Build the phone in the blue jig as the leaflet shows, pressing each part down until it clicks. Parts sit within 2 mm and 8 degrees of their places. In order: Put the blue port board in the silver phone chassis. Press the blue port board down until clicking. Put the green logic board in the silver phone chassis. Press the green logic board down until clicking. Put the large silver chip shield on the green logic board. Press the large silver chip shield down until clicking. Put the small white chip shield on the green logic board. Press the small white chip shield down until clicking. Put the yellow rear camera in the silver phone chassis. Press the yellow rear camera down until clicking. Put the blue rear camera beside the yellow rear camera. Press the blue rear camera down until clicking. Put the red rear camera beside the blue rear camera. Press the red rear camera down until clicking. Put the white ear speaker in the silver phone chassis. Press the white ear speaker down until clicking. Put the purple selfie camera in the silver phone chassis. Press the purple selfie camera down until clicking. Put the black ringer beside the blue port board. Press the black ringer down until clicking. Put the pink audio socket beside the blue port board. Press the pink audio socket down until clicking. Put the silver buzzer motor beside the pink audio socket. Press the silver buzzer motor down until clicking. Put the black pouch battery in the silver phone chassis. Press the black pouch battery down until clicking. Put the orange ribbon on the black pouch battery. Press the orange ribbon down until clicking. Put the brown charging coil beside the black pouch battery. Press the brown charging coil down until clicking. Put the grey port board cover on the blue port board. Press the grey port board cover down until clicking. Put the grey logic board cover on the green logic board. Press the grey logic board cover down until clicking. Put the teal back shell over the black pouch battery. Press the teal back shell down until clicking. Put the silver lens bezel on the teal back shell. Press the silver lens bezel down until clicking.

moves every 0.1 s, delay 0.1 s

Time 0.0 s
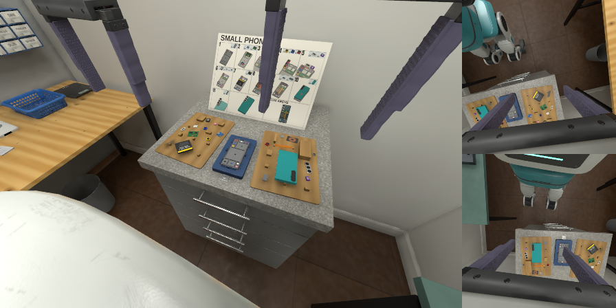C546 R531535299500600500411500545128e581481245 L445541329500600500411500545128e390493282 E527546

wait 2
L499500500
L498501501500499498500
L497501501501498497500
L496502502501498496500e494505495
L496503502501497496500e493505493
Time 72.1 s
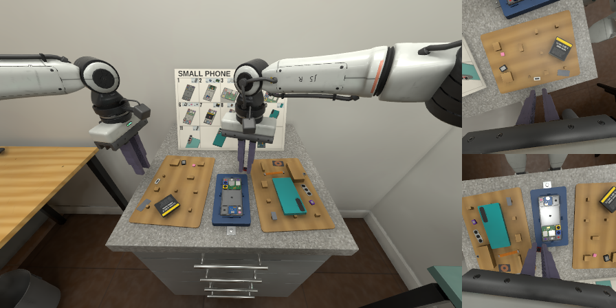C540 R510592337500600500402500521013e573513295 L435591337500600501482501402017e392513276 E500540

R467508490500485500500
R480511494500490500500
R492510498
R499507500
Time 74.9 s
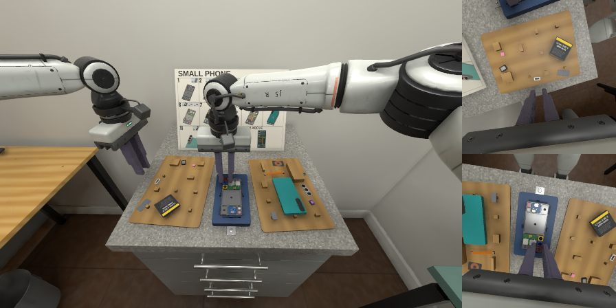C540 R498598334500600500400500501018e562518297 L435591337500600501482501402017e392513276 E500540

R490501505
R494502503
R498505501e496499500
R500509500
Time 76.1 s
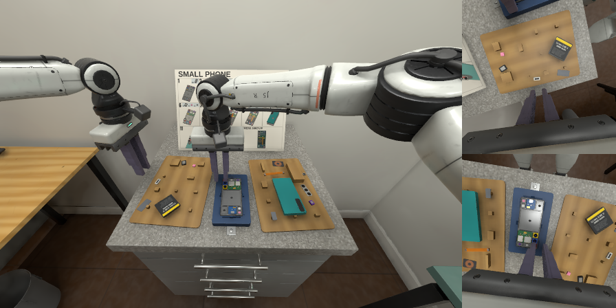C540 R494599335501600500400501501018e557519297 L435591337500600501482501402017e392513276 E500540

R500495500
hold
hold
hold
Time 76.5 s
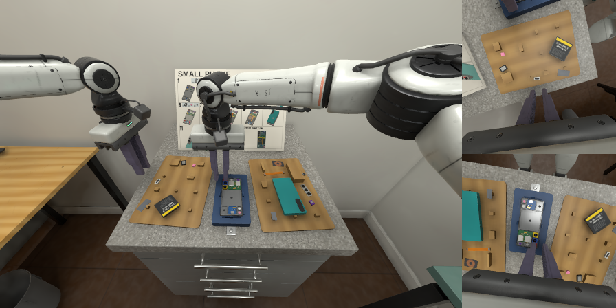C540 R494597335501600500400501501018e558518297 L435591337500600501482501402017e392513276 E500540

R516495497500499500500 L504502501500509500497
R533489493500497500500 L507504502500519500500
R547489491500495500500 L507504502500525501500
R554493489500494500500e553490489 L505504502500528501500
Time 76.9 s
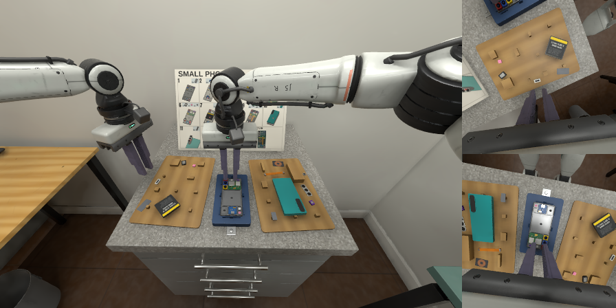C540 R504594333500600500400500497018e566516297 L437592337500600501463501407017e393514277 E500540

R557496488499493500500e554492485 L505503502499529500500e504502504
R558498488499492500500e552496482 L505503502499530500500e504501504
R558499488499492500500 L505503502500530500500
R558499488499492499500 L504502501500530500500
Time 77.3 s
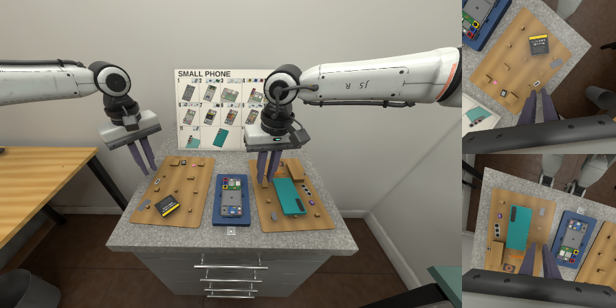C540 R529593328499600501401500486018e590512290 L439593338500600500426500433014e395515279 E500540

R557498488499492499500 L504502501500530500500
R557498488500493499500e543506470 L504503502500530500500
R555498489500493499500e538504468 L504503502500530500500
R550498489499494499500 L505503501500530500500
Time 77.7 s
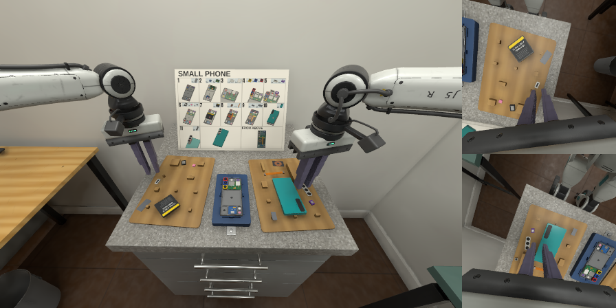C540 R555592323500600501403500475018e611515278 L441594339500600500404500473014e395517280 E500540

R538498492499496500500 L505503501500530500500e503502503
R526499495 L505503502500528500500e504500503
R513499498500499499500 L503502501500517500500
L501501500
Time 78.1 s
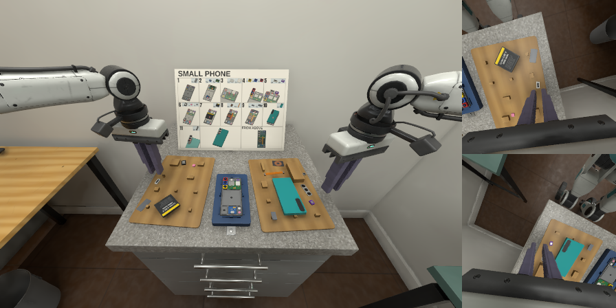C540 R570591320499600500405499469018e623517267 L443595340500600500401500515014e396518281 E500540

hold
hold
L499506493500504500500
L498512488500508500500
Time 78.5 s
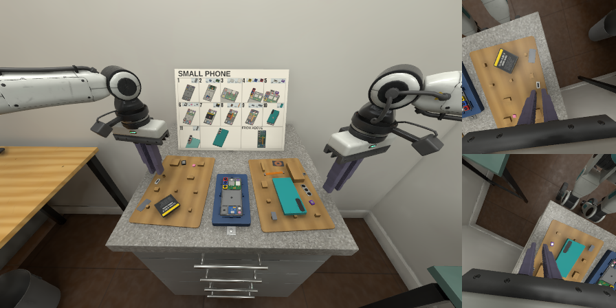C540 R570591320500600500405500469018e623517266 L443596339500600500402500518014e396518282 E500540

L499513491500506500500
L500512497
L500510500
L500507500
